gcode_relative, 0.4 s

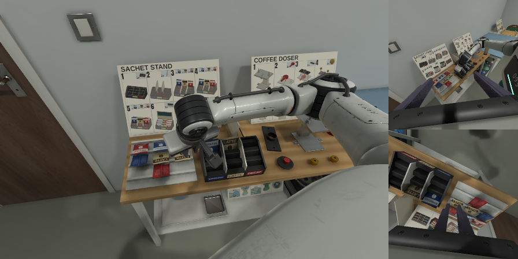R 445 -224 131, 37 -18 -91, 15 98 -14, 22. L 333 82 463, 34 -78 -53, -90 -44 7, 128. Base. Camera 139 -44 570, 60 -39 -70, -54 -84 0

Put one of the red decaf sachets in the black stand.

T1 G91 G1 X3.2 Y58.1 Z-22.4 A-21.7 B3.9 C32.4 S22.4
